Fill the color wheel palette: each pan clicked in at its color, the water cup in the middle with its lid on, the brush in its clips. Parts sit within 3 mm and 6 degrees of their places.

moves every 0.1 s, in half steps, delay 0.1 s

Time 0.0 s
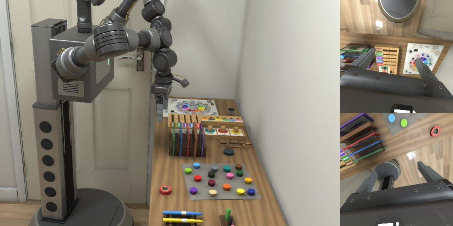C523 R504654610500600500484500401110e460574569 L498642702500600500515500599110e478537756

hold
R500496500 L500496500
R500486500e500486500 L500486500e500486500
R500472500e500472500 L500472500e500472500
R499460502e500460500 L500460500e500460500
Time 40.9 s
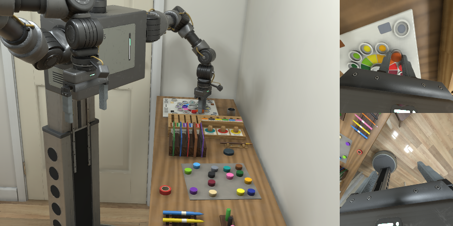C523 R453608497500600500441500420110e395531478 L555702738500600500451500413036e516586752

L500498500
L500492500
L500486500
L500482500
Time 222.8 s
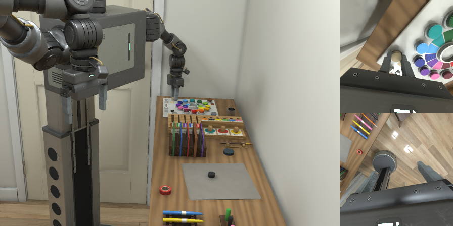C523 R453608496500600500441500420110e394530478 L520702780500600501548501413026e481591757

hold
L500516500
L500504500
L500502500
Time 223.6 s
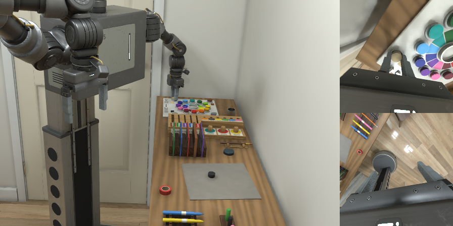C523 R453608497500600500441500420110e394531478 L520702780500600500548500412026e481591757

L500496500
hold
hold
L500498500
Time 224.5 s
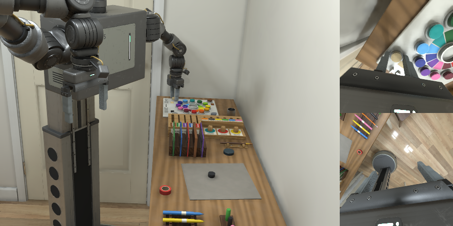C523 R453608497500600500441500420110e394531478 L520702780500600500548500412040e481591757

L500486500
L499468497
L501440491
L503420480e472444499
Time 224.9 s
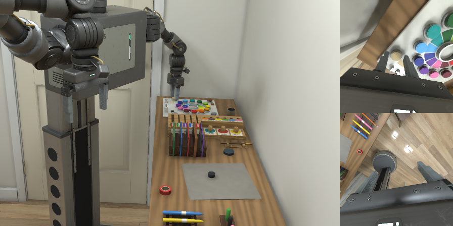C523 R453608497500600500441500420110e394531478 L520698780500600500548500412040e479586757

L509420451
L514434421
L519450401
L523462394
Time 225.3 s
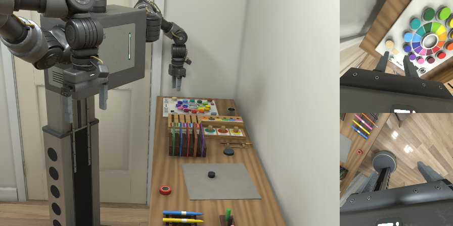C523 R453608497500600500441500420110e395530478 L522684771500600501548500412040e475578757

L530472394e513492501
L537478396e528502504
L549486399
L558492402
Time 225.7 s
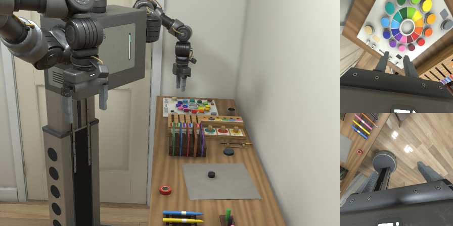C523 R453608497500600500441500420110e394530478 L527677749500600501548501412040e477575757

L565496406
L569500408e602518495
L569500408e606524488
L569500408e610520481
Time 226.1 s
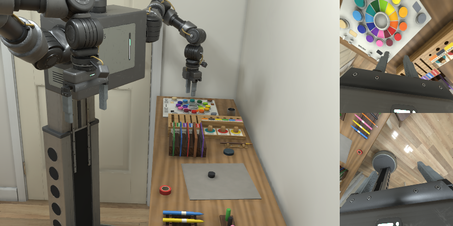C523 R453608497500600500441500420110e394530478 L540676729500600501548501412040e496577757

L566500409e615516475
L567500407
L564500405
L557500404
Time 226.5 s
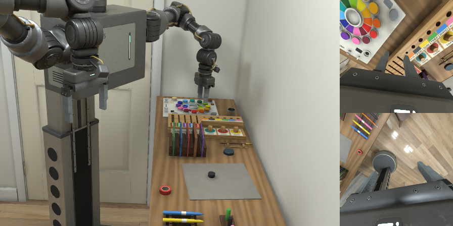C523 R453608497500600500441500420110e395530478 L554676709500600500548500412040e519580751

L549500399
L539498395
L527500392
L519500387
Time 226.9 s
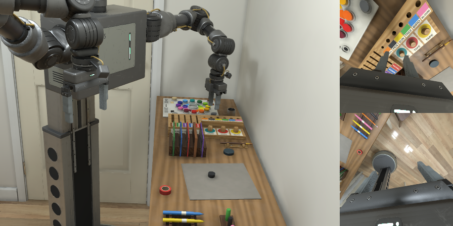C523 R453608497500600500441500420110e394530478 L564676688500600500548501412040e542582738

L512500385
L510500389
L507500387e577502399
L502498386
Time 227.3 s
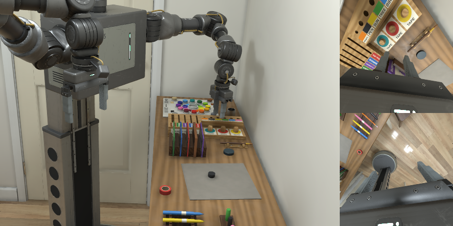C523 R453608497500600500441500420110e395530478 L567676664500600500548500412040e560585719

L494498388e562492388
L483500388e554494383
L472500390e547484376
L463500392e538484375
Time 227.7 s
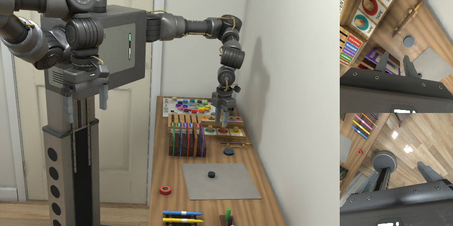C523 R453608497500600500441500420110e395530478 L566676641500600500548501412040e574584695

L462498394e528486376
L463498392
L470498389
L477502389
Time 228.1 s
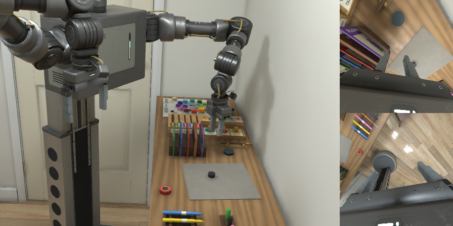C523 R453608497500600500441500420110e395530478 L558676618500600500548500412040e579582668

L484504389
L491512393
L495540410
L498566431e481546432
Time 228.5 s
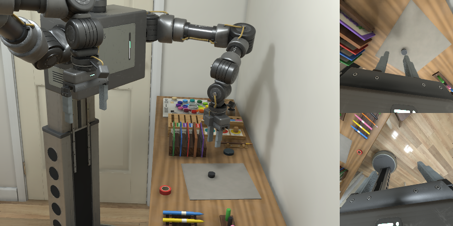C523 R453608497500600500441500420110e395530478 L554677595500600501548501412040e578584645

L499576464e485550460
L502570489e491544485
L502552504
L501532506
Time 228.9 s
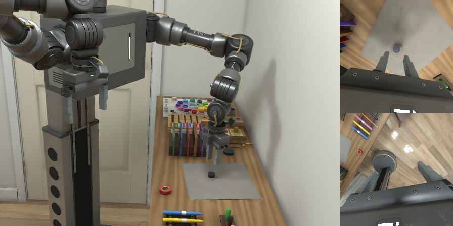C523 R453608496500600500441500420110e394530478 L554691585499600501548501412040e574594634

L501516503
L500508500
L500504500
hold
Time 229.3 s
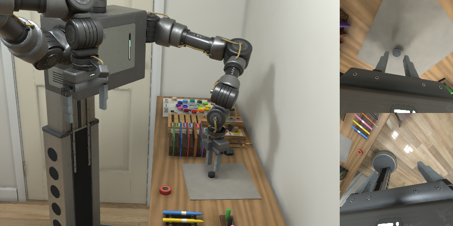C523 R453608497500600500441500420110e394530478 L554696586500600500548500412040e574597635

hold
hold
hold
L501512498
L499524497
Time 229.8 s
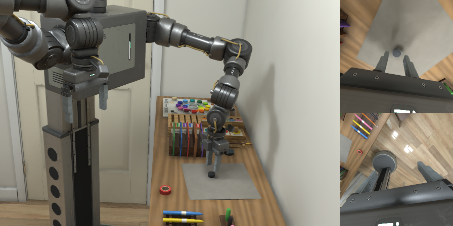C523 R453608497500600500441500420110e394531478 L554696586500600500548500412040e574597635

L498532499
L501528498
L500520500
L500512500
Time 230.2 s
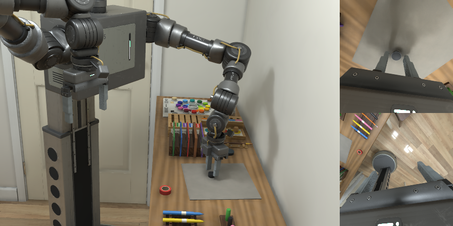C523 R453608497500600500441500420110e394531478 L554702585500600500548500412040e573601634

hold
hold
hold
L499500502500500500460
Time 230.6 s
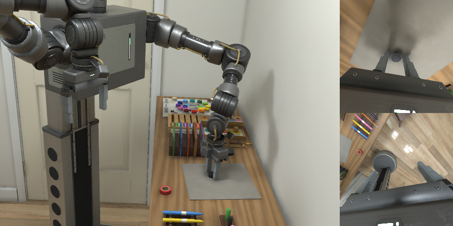C523 R453608497500600500441500420110e394531478 L554703585500600500548500412040e573602634

hold
hold
hold
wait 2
L500486500
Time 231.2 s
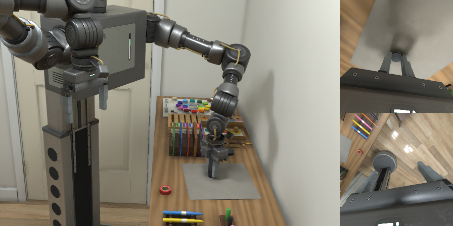C523 R453608497500600500441500420110e394531478 L554703586500600500548500412026e573602634

L500468500
L500440500
L500418500
L499402509e513430513
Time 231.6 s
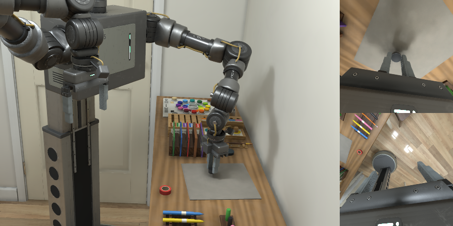C523 R453608497500600500441500420110e394531478 L554697585500600500548500412026e574598635

L496400521e514424523
L494416551e516424546
L490444581e516436564
L494472600e515464585
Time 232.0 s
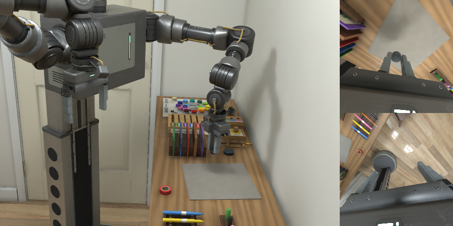C523 R453608497500600500441500420110e394530478 L553678590500600500548500412026e577583640

L503492608e511486596
L522502608
L540500603
L545500601
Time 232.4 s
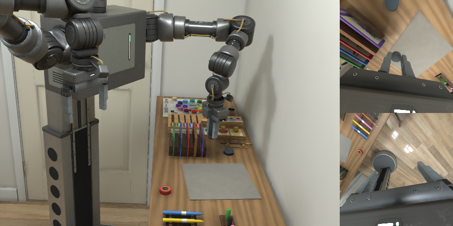C523 R453608497500600500441500420110e394531478 L555674612500600500548500412026e580578660

L543500602
L538500606
L534500608e466496623
L527500608e458500617
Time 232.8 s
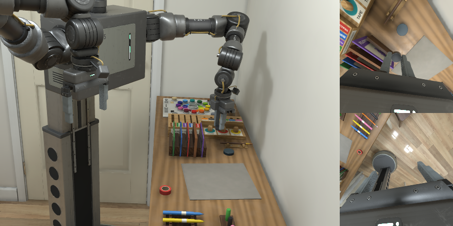C523 R453608497500600500441500420110e394531478 L564674633500600500548500412026e577579686

L520500609
L511500608
L501500609
L492500611
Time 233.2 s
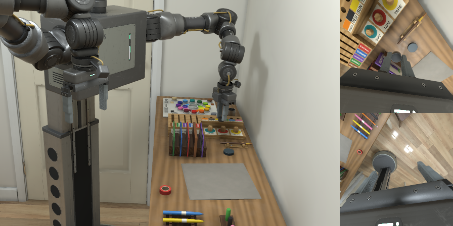C523 R453608497500600500441500420110e394531478 L569674656500600500548500412026e566580711

L485500611
L482500609
L477500608
L470500606
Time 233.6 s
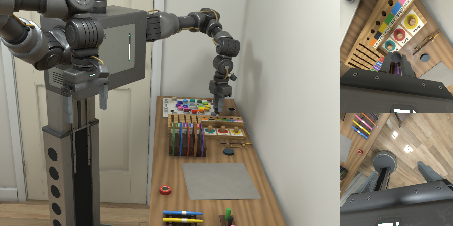C523 R453608497500600500441500420110e394531478 L566674679500600500548500412026e549583732

L460500602500500500500e396502569
L450500599e398482559
L443500596e398466550
L436500592e393468540
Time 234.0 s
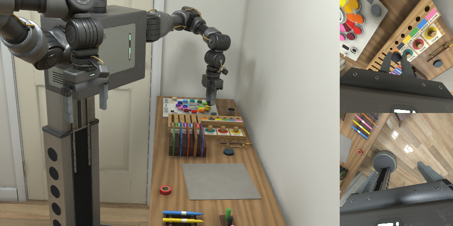C523 R453608497500600500441500420110e394530478 L559674701500600500548500412026e527583747

L431502584e391476536
L425506576e388486529
L416512568e391488520
L408522553e393496513
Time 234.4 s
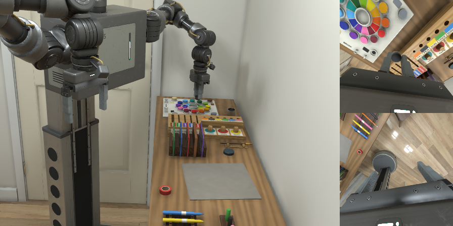C523 R453608497500600500441500420110e394530478 L545675719500600500548500412026e504578755

L406532541
L414550529
L428564521e430534499
L458568511e459548498
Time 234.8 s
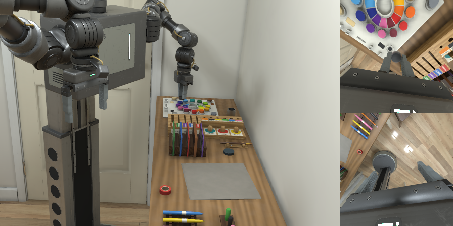C523 R453608497500600500441500420110e394530478 L526682729500600500548500412026e484578757

L483564504
L499546502
L502528501
L501514498
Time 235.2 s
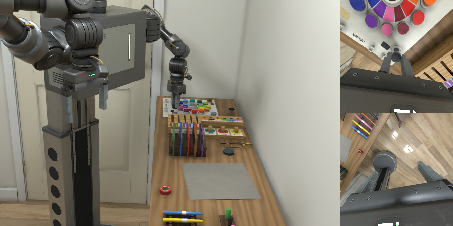C523 R453608497500600500441500420110e394531478 L520694730500600500548500412026e479587757

L498506499
L500502500
hold
hold
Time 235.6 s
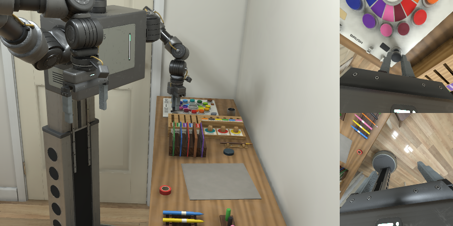C523 R453608497500600500441500420110e394531478 L520697730500600500548500412026e480589757

hold
hold
hold
L498508499
L500516500
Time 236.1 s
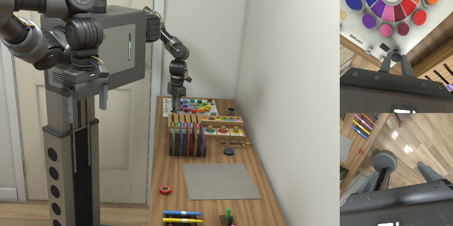C523 R453608497500600500441500420110e394531478 L520697730500600500548500412026e480589757

L502518501
L502518501
L498520499
L500518500
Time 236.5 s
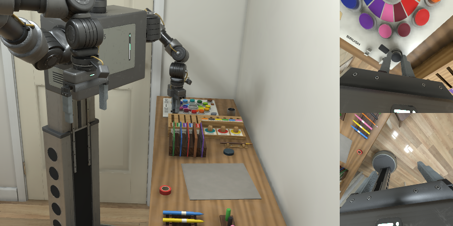C523 R453608497500600500441500420110e394531478 L520700730500600500548500412026e480592757

L500516500
L500520500
L500522500e496524495
L500522500e495520497
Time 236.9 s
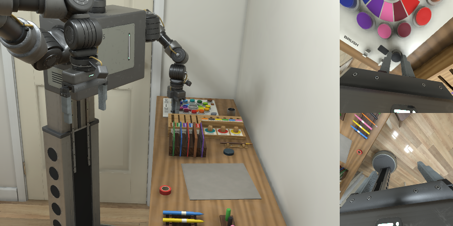C523 R452608496500600500441500420110e394530478 L520702730500600501548500412026e481593756

L500514500
L500506500
L500504500
hold
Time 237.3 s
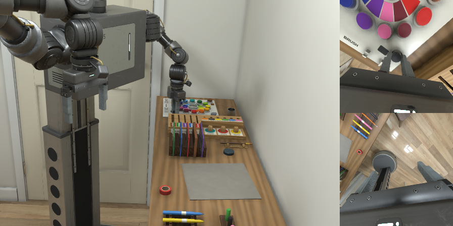C523 R453608497500600500441500420110e394531478 L520702730500600500548500412026e480593756

hold
L500500500
L500498500
L500496500
hold
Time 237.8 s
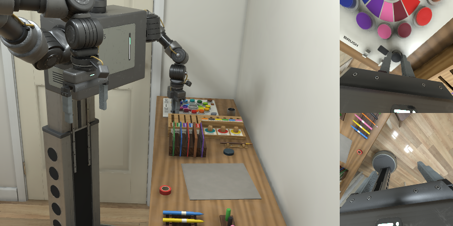C523 R453608497500600500441500420110e394531478 L520702730500600500548500412026e480593756

hold
L500500500
L500502500500500500514
hold
hold
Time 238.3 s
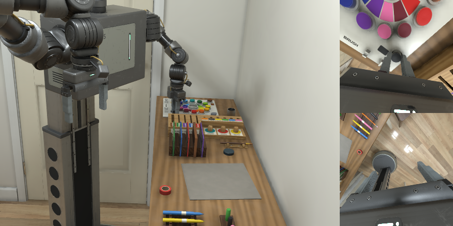C523 R453608497500600500441500420110e394530478 L520702730500600500548500412026e480593756

hold
L500498500
L499486497
L501472498
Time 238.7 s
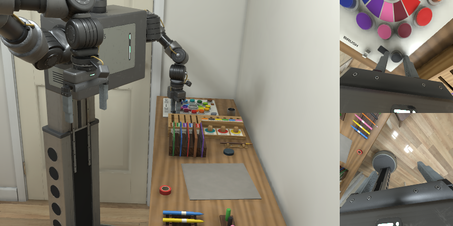C523 R453608497500600500441500420110e394530478 L520702731500600500548500412040e480593756

L507464500500494500500
L516462501500486500521
L527472502500476500500e518486502
L533482504500468500500e518498502
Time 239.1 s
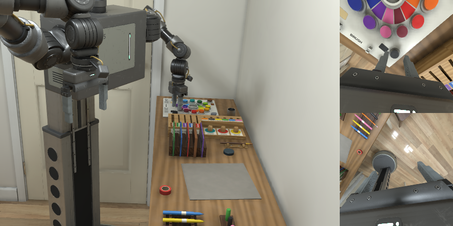C523 R453608497500600500441500420110e394530478 L523694730500600500554500416048e481588757

L537490504500462500500
L537494504500460500500
L537496504500460500500
L537498502500462500500
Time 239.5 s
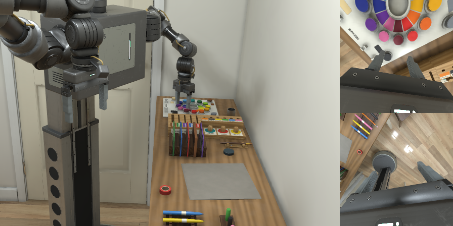C523 R453608497500600500441500420110e394530478 L530693731500600500575500434061e486588757

L537498502500462500500e530510497
L538498503500460500500e527510498
L537498504500460500500e525512497
L538500503500462500500
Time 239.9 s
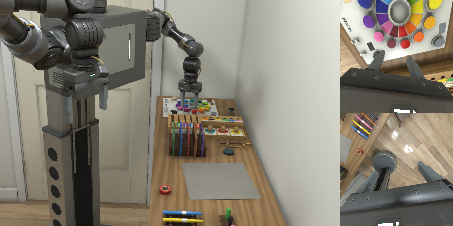C523 R453608497500600500441500420110e394531478 L538692732500600500591500458061e492589757

L537500504502462501500
L537500504500460500500
L537498502500460500500
L536498503500462500500e526508495
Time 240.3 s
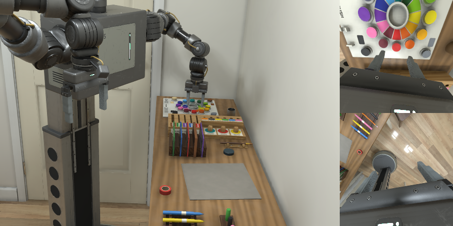C523 R453608497500600500441500420110e394530478 L546692732500600500599500485061e499591756

L537498504500462500500e528512494
L538500503500462500500e528510494
L537500502500462500500e530506493
L536500503500462500500e528504494
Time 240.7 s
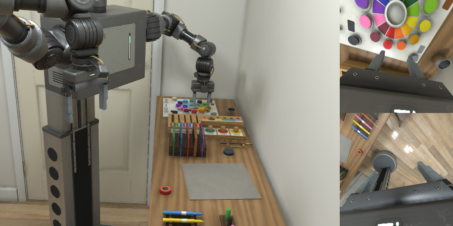C523 R453608497500600500441500420110e394530478 L554692733500600500599500513061e505593754

L537498504500462500500e529506492
L538498503500462500500e531504491
L538498503500460500500e530508490
L536500503502460501500
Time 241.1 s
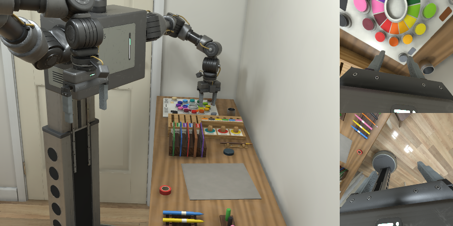C523 R453608497500600500441500420110e394530478 L562692733500600499591500541061e511594753

L536500503502462501500
L538498503501462498500
L537498504501462498500
L537498504500462500500
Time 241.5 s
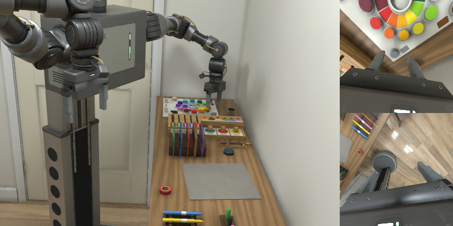C523 R453608497500600500441500420110e394530478 L570692734500600500576500565061e518594750

L538498503500460500500
L537498502500460500500
L537498502500462500500e540480485
L537500504500462500500e542468481
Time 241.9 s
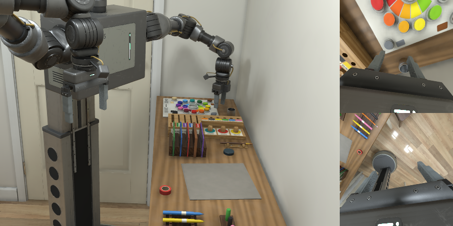C523 R453608497500600500441500420110e394530478 L578691735500600500554500584061e525593747

L537500504500462500500e546470479
L537498504500464500500e544476478
L540498504500470500500e541482476
L543498503501480498500e539484475
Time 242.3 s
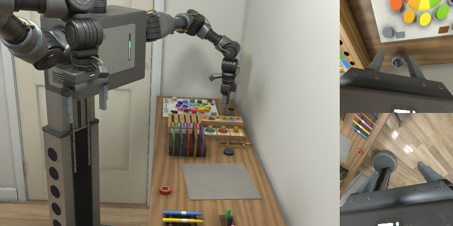C523 R453608497500600500441500420110e394531478 L586691735499600500530500595061e534588743

L536500503501490498500e534486479
L525500501
L516500501
L510498499
